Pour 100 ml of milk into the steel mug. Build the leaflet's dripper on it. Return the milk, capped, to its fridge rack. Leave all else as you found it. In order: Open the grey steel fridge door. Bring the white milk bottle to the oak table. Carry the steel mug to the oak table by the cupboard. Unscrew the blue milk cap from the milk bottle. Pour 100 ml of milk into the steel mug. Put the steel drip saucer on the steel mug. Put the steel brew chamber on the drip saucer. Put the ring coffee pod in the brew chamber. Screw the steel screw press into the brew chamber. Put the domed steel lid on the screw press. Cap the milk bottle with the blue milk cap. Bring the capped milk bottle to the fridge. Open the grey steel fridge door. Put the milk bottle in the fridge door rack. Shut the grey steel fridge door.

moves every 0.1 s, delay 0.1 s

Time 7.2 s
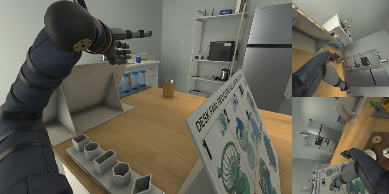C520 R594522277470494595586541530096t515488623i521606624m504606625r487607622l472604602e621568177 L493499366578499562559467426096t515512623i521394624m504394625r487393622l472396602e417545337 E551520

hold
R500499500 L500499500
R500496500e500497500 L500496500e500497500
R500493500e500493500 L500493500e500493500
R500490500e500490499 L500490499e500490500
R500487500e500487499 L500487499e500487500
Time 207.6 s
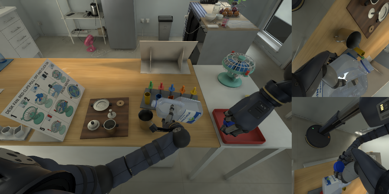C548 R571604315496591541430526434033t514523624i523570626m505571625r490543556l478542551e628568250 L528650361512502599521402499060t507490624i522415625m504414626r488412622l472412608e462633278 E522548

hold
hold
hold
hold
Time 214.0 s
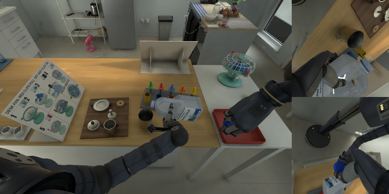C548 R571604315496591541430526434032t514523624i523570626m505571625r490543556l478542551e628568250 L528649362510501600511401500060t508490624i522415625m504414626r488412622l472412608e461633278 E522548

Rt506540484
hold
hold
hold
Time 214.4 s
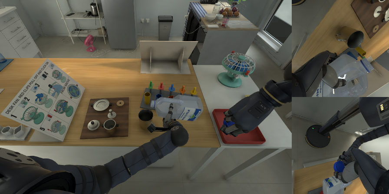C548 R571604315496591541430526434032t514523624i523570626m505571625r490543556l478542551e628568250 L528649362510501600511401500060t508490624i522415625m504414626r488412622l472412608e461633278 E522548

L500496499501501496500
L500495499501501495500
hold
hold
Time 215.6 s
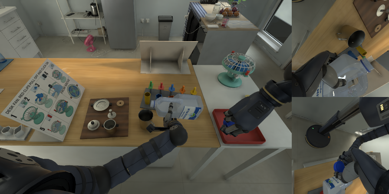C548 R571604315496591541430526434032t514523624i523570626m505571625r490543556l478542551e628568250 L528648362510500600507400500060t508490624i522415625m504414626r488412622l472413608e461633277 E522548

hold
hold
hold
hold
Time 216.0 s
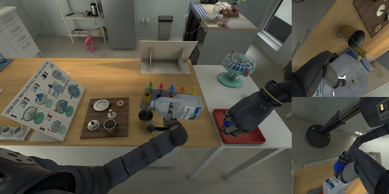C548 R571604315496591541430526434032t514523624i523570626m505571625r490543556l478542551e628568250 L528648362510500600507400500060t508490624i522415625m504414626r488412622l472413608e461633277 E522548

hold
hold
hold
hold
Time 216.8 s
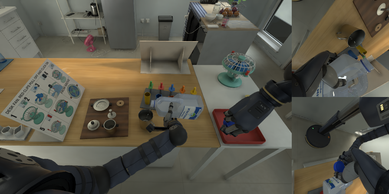C548 R571604315496591541430526434032t514523624i523570626m505571625r490543556l478542551e628568250 L529647362511500599505400499060t508490624i522415625m504414626r488412622l472413608e460633277 E522548

L499497498500500498500
hold
hold
L500497499500500497500
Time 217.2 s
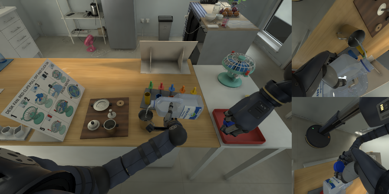C548 R571604315496591541430526434032t514523624i523570626m505571625r490543556l478542551e628568250 L528647362511500599505400499060t508490624i522415625m504414626r488412622l472413608e460633277 E522548

L500496499
L500496499500499497500
hold
L500497499
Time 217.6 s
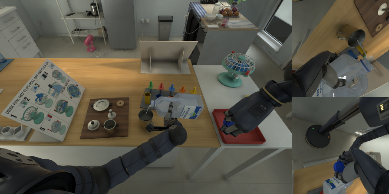C548 R571604315496591541430526434032t514523624i523570626m505571625r490543556l478542551e628568250 L529647362510501599504400500060t508490624i522415625m504414626r488412622l472413608e461633277 E522548

hold
hold
L500496499501501497500
L500496499501501496500
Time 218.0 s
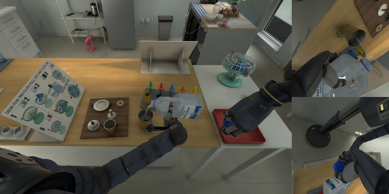C548 R571604315496591541430526434032t514523624i523570626m505571625r490543556l478542551e628568250 L529647362510500599504400500060t508490624i522415625m504414626r488412622l472413608e460633277 E522548

hold
hold
hold
L498502498501500505500
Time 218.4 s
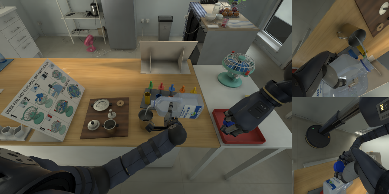C548 R571604315496591541430526434032t514523624i523570626m505571625r490543556l478542551e628568250 L529647362511500599502400500060t509490624i522415625m504414626r488412622l472413608e460633277 E522548

L496508498501500513500
L496511498501500516500e506498507
L497509499501499514500e506498507
L498505499501499508500
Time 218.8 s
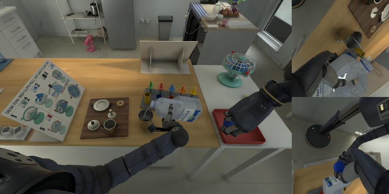C548 R571603315496591541430526434032t514523624i523570626m505571625r490543556l478542551e628568250 L527651362511501599523403499060t508490624i522415625m504414626r488412622l472413608e462632279 E522548

L499500499
hold
hold
hold
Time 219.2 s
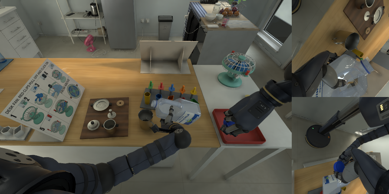C548 R571603315496591541430526434032t514523624i523570626m505571625r490543556l478542551e628568250 L527652362510502600529404499060t506490624i522415625m504414626r488412622l473412608e463632279 E522548

hold
hold
hold
hold
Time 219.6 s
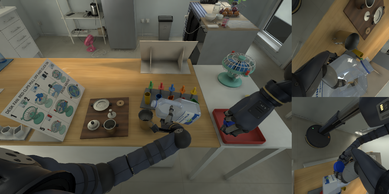C548 R571603315496591541430526434032t514523624i523570626m505571625r490543556l478542551e628568250 L527652362510502600529404499060t506490624i522415625m504414626r488412622l473412608e463632279 E522548

hold
hold
hold
hold
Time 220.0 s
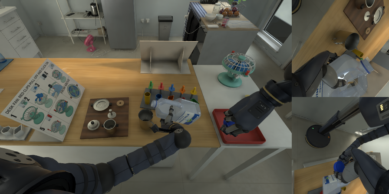C548 R571603315496591541430526434032t514523624i523570626m505571625r490543556l478542551e628568250 L527652362510502600529404499060t506490624i522415625m504414626r488412622l473412608e463632279 E522548

hold
hold
hold
hold
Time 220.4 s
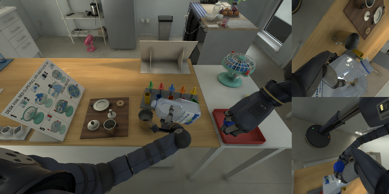C548 R570603315496591541430526434032t514523624i523570626m505571625r490543556l478542551e628568250 L527652362510502600529404499060t506490624i522415625m504414626r488412622l473412608e463632279 E522548

hold
hold
hold
hold
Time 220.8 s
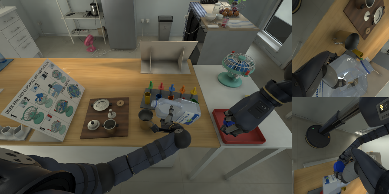C548 R571603315496591541430526434032t514523624i523570626m505571625r490543556l478542551e628568250 L527652362510502600529404499060t506490624i522415625m504414626r488412622l473412608e463632279 E522548

hold
hold
hold
hold
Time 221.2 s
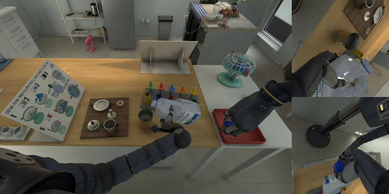C548 R571603315496591541430526434032t514523624i523570626m505571625r490543556l478542551e628568250 L527652362510502600529404499060t506490624i522415625m504414626r488412622l473412608e463632279 E522548

hold
hold
L499495499500500494500
L499493499500500490500
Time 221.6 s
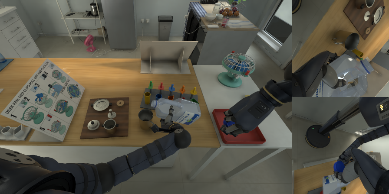C548 R571603315496591541430526434032t514523624i523570626m505571625r490543556l478542551e628568250 L527652362510502600528404499060t506490624i522415625m504414626r488412622l473412608e463632279 E522548

L498492499500500489500
L498492499500500489500
L499492499500500489500
L499491499500500489500
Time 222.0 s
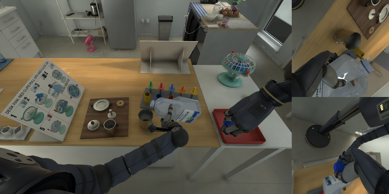C548 R571603315496591541430526434032t514523624i523570626m505571625r490543556l478542551e628568250 L527650362510501599515401500060t507490624i522415625m504414626r488412622l473412608e461633278 E522548

L499492499500500489500
L498493499500499490500
L499494499501500493500
L499496499501500496500
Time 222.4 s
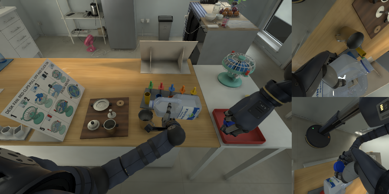C548 R571603315496591541430526434032t514523624i523570626m505571625r490543556l478542551e628568250 L526648362510500600504400500060t508490624i522415625m504414626r488412622l472413608e459634276 E522548

hold
L500497499
hold
hold
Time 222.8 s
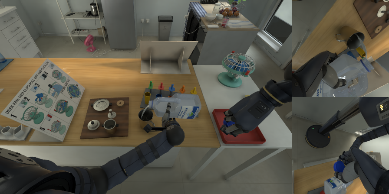C548 R571603315496591541430526434032t514523624i523570626m505571625r490543556l478542551e628568250 L526648362509500600504400500060t508490624i522415625m504414626r488412622l472413608e459634276 E522548

hold
hold
hold
hold
